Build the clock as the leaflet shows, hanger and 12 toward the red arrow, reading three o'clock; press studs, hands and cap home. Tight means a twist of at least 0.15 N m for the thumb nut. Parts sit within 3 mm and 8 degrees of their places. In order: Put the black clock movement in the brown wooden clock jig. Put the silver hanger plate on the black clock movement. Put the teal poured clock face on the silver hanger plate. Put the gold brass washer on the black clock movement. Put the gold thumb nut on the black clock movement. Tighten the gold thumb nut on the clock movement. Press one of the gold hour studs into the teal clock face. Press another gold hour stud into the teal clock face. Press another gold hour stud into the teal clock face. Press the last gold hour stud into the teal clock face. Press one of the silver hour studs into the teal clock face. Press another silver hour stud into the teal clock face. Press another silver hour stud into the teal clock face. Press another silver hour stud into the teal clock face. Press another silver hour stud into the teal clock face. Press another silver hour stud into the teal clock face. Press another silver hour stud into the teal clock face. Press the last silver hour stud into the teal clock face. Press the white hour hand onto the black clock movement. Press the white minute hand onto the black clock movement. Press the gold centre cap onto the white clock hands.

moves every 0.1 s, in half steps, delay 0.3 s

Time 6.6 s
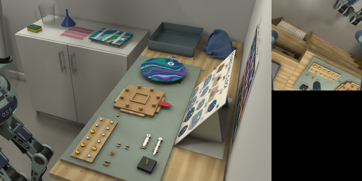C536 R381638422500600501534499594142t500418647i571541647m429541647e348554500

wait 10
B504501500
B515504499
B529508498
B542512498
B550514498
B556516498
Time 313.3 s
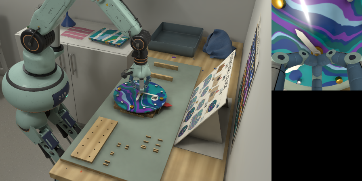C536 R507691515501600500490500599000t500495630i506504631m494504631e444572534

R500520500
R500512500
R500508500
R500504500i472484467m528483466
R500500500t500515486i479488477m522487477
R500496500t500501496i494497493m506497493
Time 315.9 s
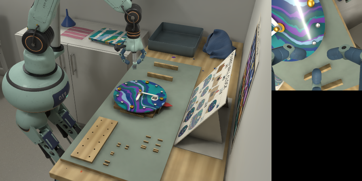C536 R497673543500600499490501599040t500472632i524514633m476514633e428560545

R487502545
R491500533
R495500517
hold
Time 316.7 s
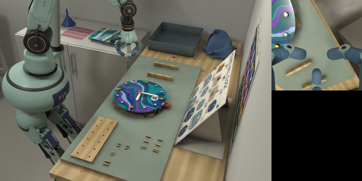C536 R492673561500600500490500599040t500472632i524514633m476514633e423558550

hold
hold
hold
hold
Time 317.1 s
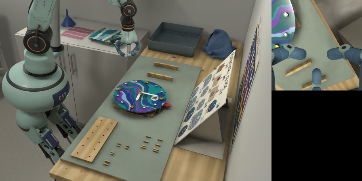C536 R492673561500600500490500599040t500472632i524514633m476514633e423558550

hold
hold
hold
hold
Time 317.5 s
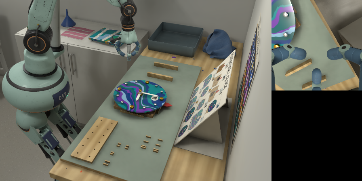C536 R492673561500600500490500599040t500472632i524514633m476514633e423558550

done
